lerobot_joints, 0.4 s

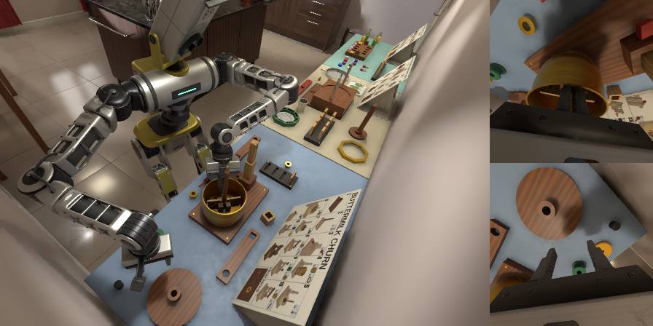R joints 69 60 -64 89 -101 97 51, 473 -365 882, 0 0 -100, -43 -90 0, 58. L joints 99 11 -104 109 -106 68 -110, 398 -60 888, 31 -19 -93, 53 85 0, 5. Torso joints 357. Base. Camera 749 -394 1581, -42 52 -74, 68 72 12
{"right_j1.pos": 68.8, "right_j2.pos": 60.1, "right_j3.pos": -64.1, "right_j4.pos": 88.7, "right_j5.pos": -100.5, "right_j6.pos": 96.9, "right_j7.pos": 50.9, "right_grip.pos": 53, "left_j1.pos": 98.7, "left_j2.pos": 10.9, "left_j3.pos": -103.8, "left_j4.pos": 108.5, "left_j5.pos": -106.3, "left_j6.pos": 67.8, "left_j7.pos": -109.6, "left_grip.pos": 5, "t1.pos": 357.1, "forward.pos": 0.0, "left.pos": 0.0, "turn_left.pos": 0.0}

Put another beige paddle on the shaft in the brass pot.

{"right_j1.pos": 68.8, "right_j2.pos": 60.1, "right_j3.pos": -64.1, "right_j4.pos": 88.7, "right_j5.pos": -100.5, "right_j6.pos": 96.9, "right_j7.pos": 50.9, "right_grip.pos": 53, "left_j1.pos": 97.7, "left_j2.pos": 10.6, "left_j3.pos": -104.7, "left_j4.pos": 108.3, "left_j5.pos": -107.8, "left_j6.pos": 67.0, "left_j7.pos": -109.0, "left_grip.pos": 0, "t1.pos": 357.1, "forward.pos": 0.0, "left.pos": 0.0, "turn_left.pos": 0.0}
